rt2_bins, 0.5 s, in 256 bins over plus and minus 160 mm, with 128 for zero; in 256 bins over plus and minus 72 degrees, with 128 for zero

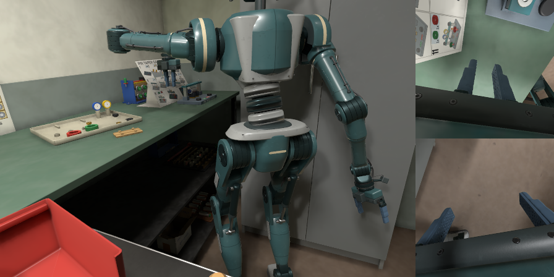R -156 -444 494, -27 -21 -94, -96 -5 29, 110. L 417 321 1029, 0 0 -100, -57 -82 0, 27. Base. Camera -870 368 1181, 93 -16 -34, -19 -98 -5

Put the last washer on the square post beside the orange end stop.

0 128 128 128 128 128 128 0 68 197 109 128 128 128 192 128 128 128
